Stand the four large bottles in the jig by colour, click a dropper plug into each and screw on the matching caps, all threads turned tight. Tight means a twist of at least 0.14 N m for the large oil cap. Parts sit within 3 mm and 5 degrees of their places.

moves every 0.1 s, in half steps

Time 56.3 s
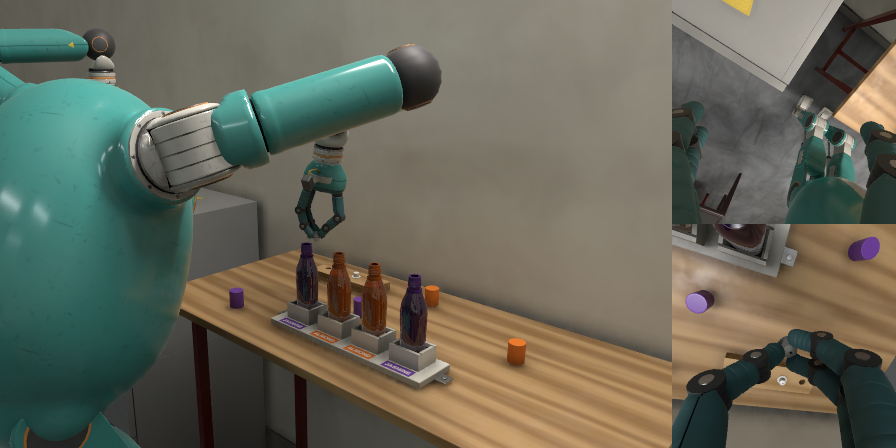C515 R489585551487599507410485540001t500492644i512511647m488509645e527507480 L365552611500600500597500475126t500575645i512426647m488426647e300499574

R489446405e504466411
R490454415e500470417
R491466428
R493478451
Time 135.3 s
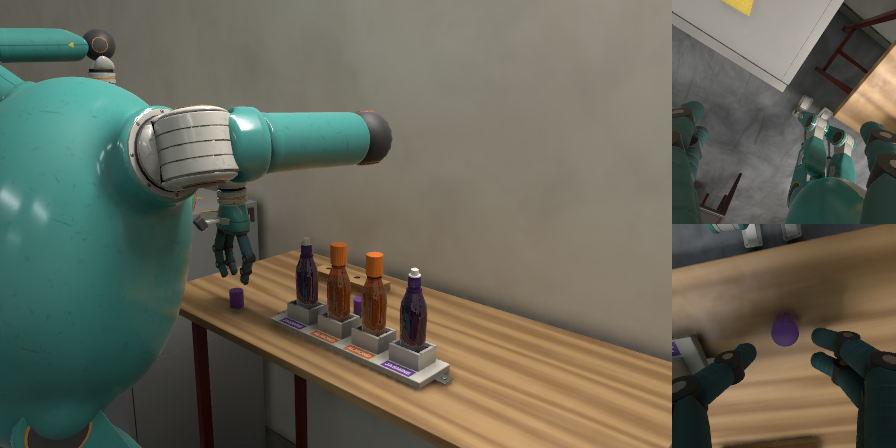C515 R447608549500600500437500578046t500468646i512531647m488531647e512534515 L365552611500600500597500475126t500575645i512426647m488426647e300498574

R499540497
R499548497t500505500i500495500m500495500
R498542499
R500528500t500506500i500494500m500494500
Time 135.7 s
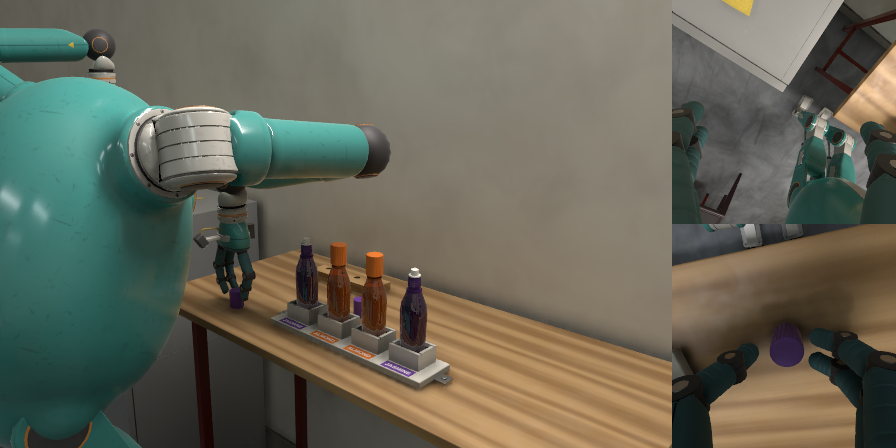C515 R446617549500600500437500578040t500471646i512528647m488528647e511540515 L365552611500600500597500475126t500575645i512426647m488426647e300498574

R502514501t500506500i500494500m500494500
Rt500506500i500494500m500494500
Rt500506500i500494500m500494500
Rt500506500i500494500m500494500
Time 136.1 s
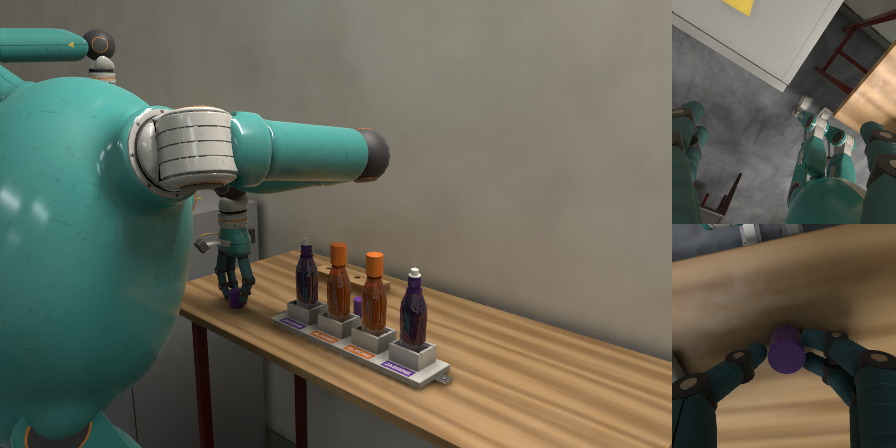C515 R447619549500600500437500578027t500478646i512521647m488521647e511542515 L365552611500600500597500475126t500575645i512426647m488426647e300498574

Rt500506500i500494500m500494500
Rt500501500i500499500m500494500
Rt500505498i500496499m500497499
Rt500512496i500491497m500493497
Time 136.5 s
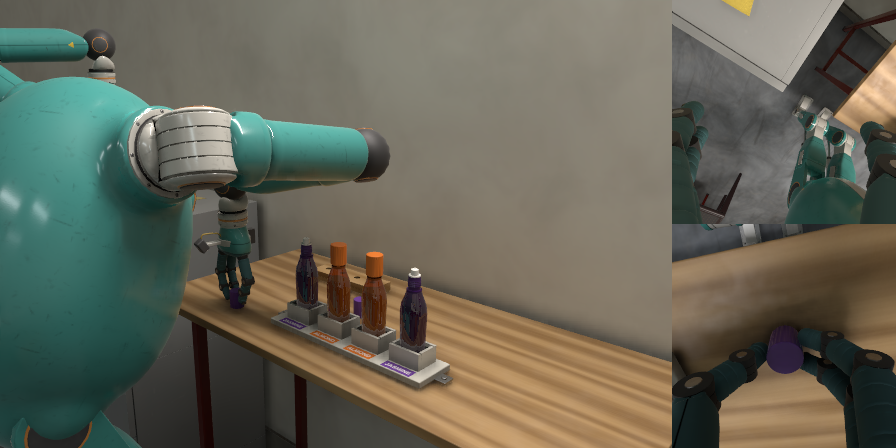C515 R447619549500600500437500578023t500479646i512519647m488518648e511541515 L365552611500600500597500475126t500575645i512426647m488426647e300498574

R500498500t500517493i500488495m500489495
R500490500t500513495i500490496m500491496
R501476498501494503500t500514494i500489496m500490496
R509456494501474503500t500514495
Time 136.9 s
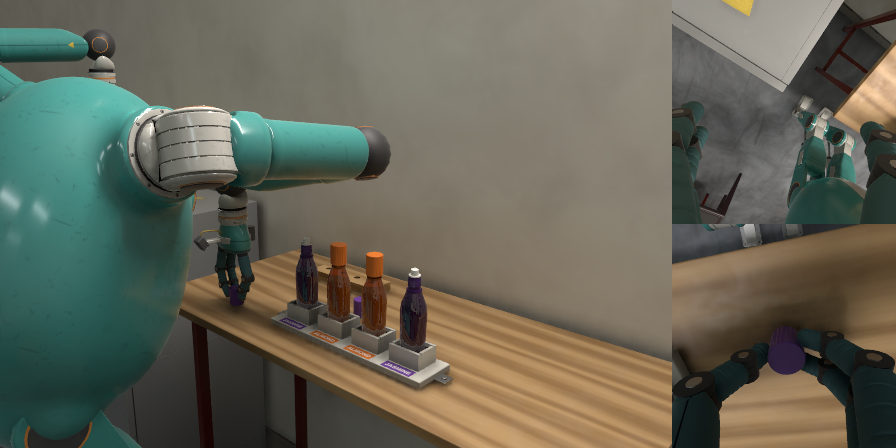C515 R447616548500600500436500577020t500481645i512519647m488518646e511540514 L365552611500600500597500475126t500575645i512426647m488426647e300498574

R520442487500450500500i500488496m500489497
R533436478500424500500e529438469
R540434473501406503500t500515494i500487496m500488496e535438456
R541436472501398503500t500517493i500486495m500487495e535446449
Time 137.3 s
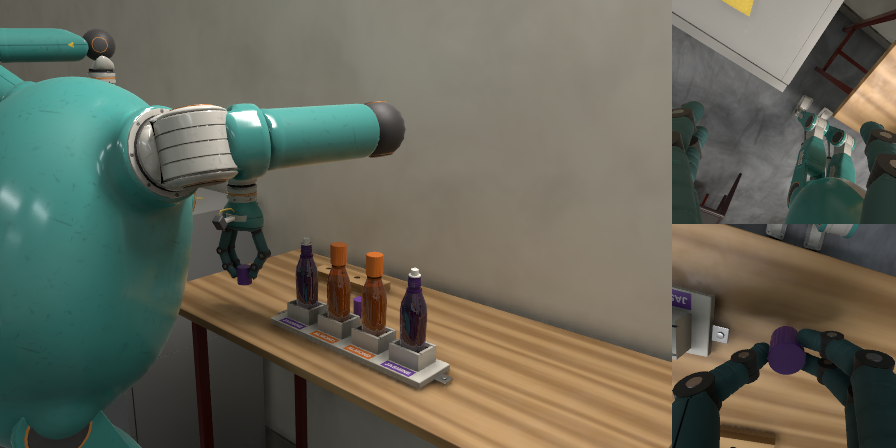C515 R453603544499600501407498536020t500481645i512519647m488518647e517528508 L365552611500600500597500475126t500575645i512426647m488426647e300498574

R541442472499396502500t500518493i500485495m500486495e534454446
R541440472499396502500
R541444472496396502500
R543442473497396501500
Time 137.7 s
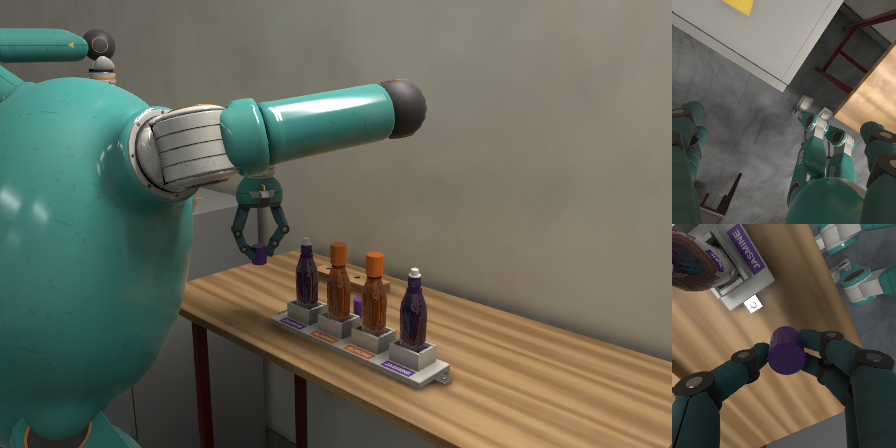C515 R462590538497600499408497461019t500482645i512518647m488517647e524519496 L365552611500600500597500475126t500575645i512426647m488426647e300498574

R541444472497396501500
R541444472499396502500e515470446
R541444472499396502500e513474446
R541448472498396499500e510478450
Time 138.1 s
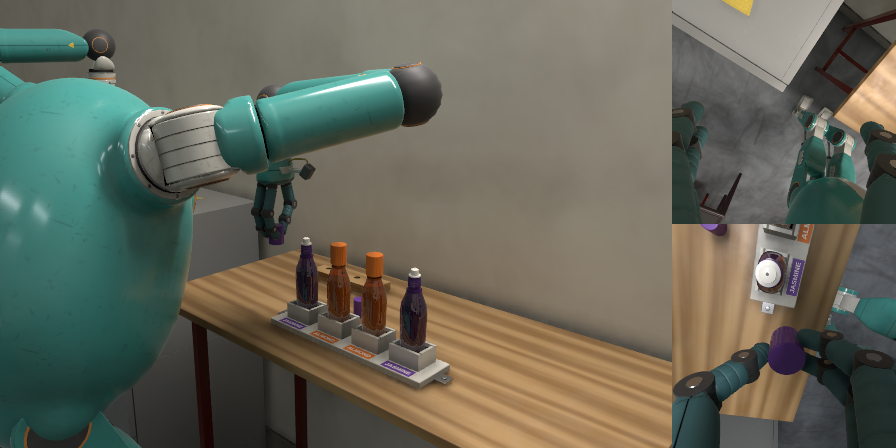C515 R471578532498600497460496408019t500482645i512518647m488517647e527513484 L365552611500600500597500475126t500575645i512426647m488426647e300498574

R540454473498398499500e509484451
R537466476498406499500e509492456
R532480480500422500500e507500462
R520500487500450500500
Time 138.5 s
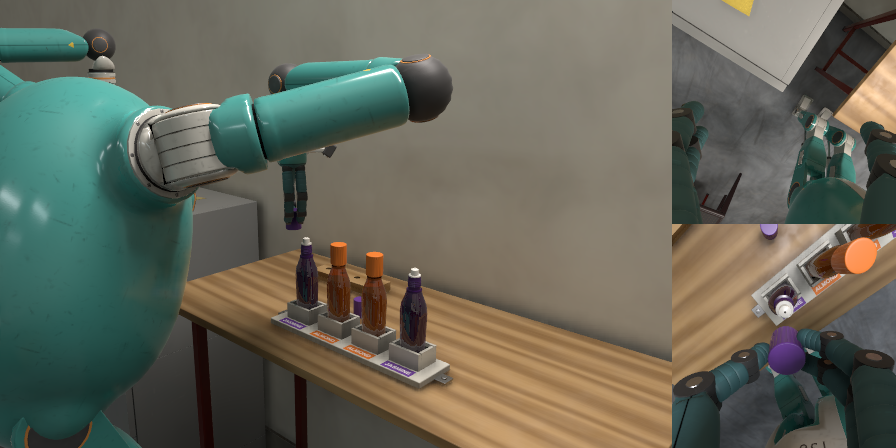C515 R479571527501600496527496404019t500482645i512518647m488517647e529511474 L365552611500600500597500475126t500575645i512426647m488426647e300498574

R510514492500474500500
hold
R500504500498498499500
hold
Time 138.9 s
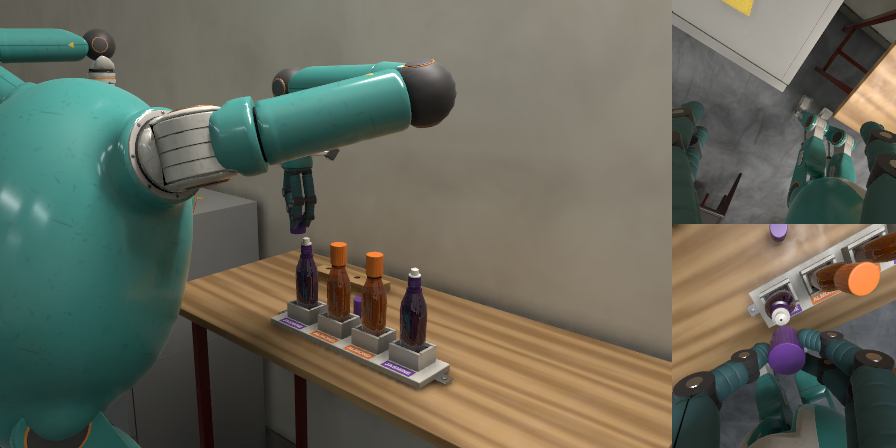C515 R480572526502600496538496407019t500482645i512518647m488517647e530513473 L365552611500600500597500475126t500575645i512426647m488426647e300498574

R500500500500500500500
R502502501
R510508506
R519514512501500503500
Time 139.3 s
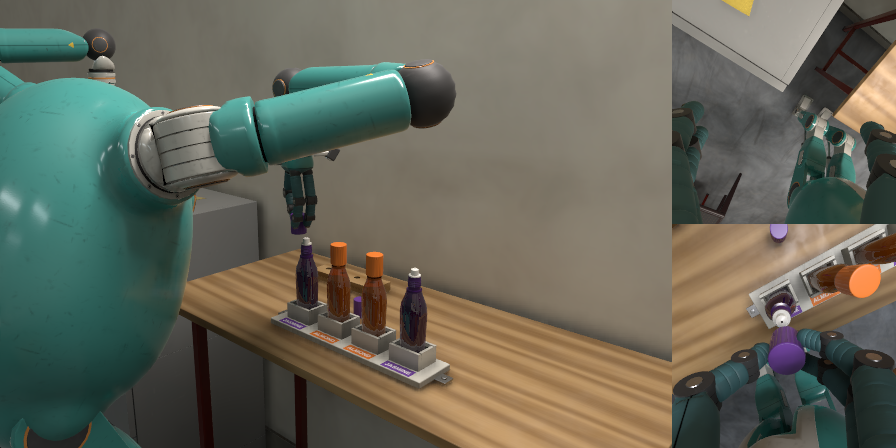C515 R481573526502600496538496408019t500482645i512518647m488517647e530513473 L365552611500600500597500475126t500575645i512426647m488426647e300498574

R520524510
R515534507502500501500
R507534504502500501500
R502528501502500501500
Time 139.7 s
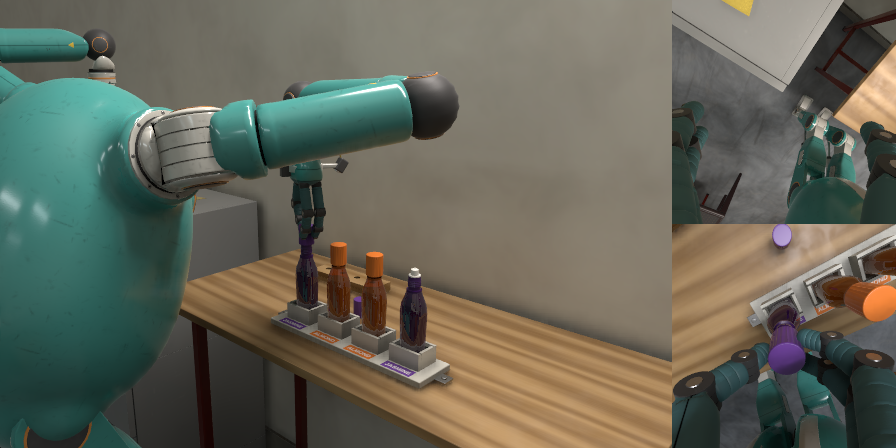C515 R484579528500600497538497407019t500482645i512518647m488517647e531518471 L365552611500600500597500475126t500575645i512426647m488426647e300498574

R500522500
R500518500500504500500
R500510500500524500500
R501506498500550500500e500498496
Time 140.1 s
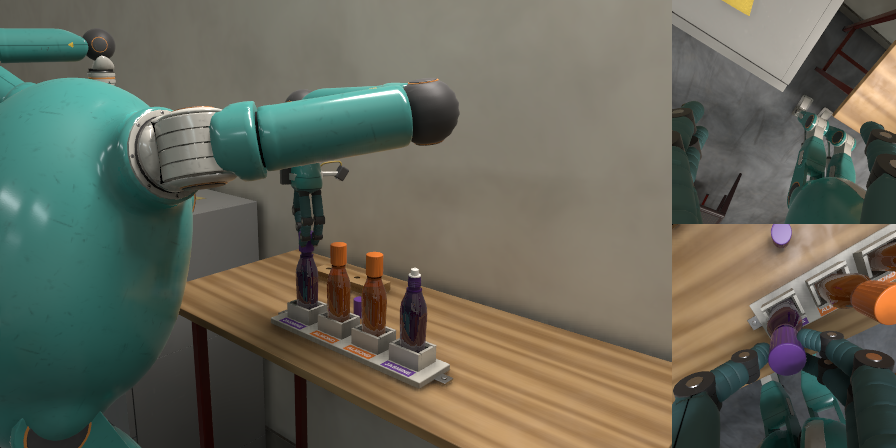C515 R484582528500600498531498405019t500482645i512519647m488518647e531519471 L365552611500600500597500475126t500575645i512426647m488426647e300498574

R503506499500582500500
R503506499500604500500e500492493
R503506499500614500500
R501506498500616500500
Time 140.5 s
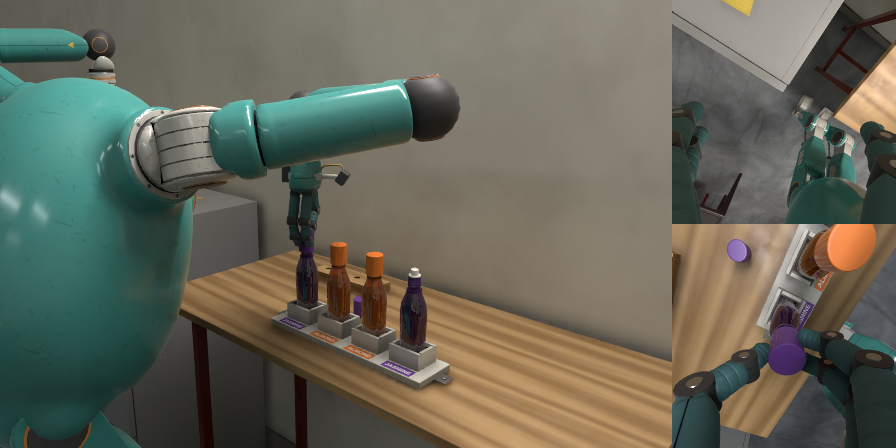C515 R484582528498600499464498407019t500482645i512519647m488518647e531518470 L365552611500600500597500475126t500575645i512426647m488426647e300498574

R501506498500616500500
R501506498500618500500e501494491
R501506498500618500500
R501506498500616500500
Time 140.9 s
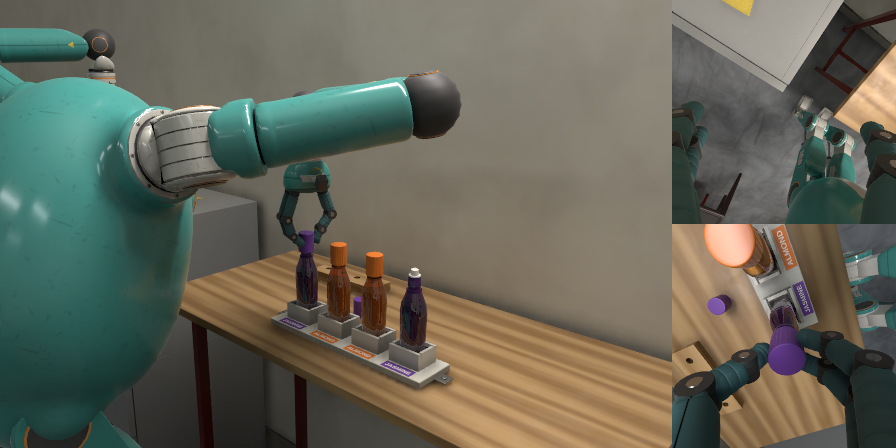C515 R485582528498600500406498466019t500482645i512518647m488517647e531516468 L365552611500600500597500475126t500575645i512426647m488426647e300498574

R501506498500616500500e501490491
R499506497500618500500
R499506497500618500500
R498506499502616501500
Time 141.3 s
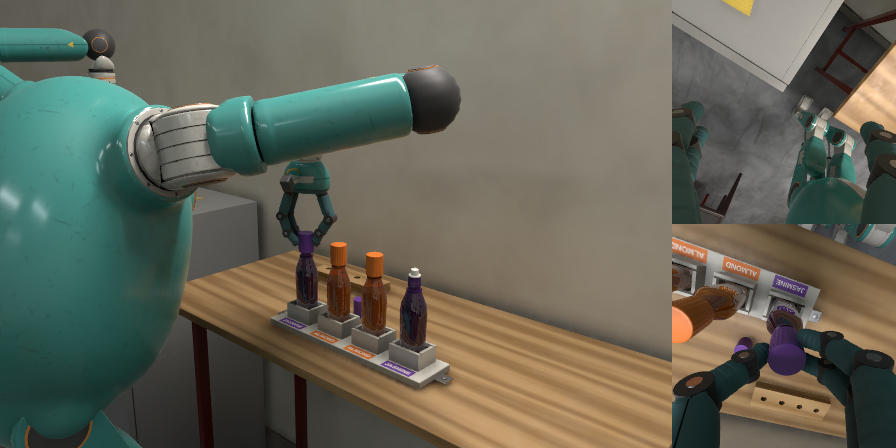C515 R485582527499600502412498548019t500482645i512518647m488517647e531515467 L365552611500600500597500475126t500575645i512426647m488426647e300498575

R498506499502616501500e500496500
R498506499500618500500
R498506499499618502500
R497506501500616500500e497490508
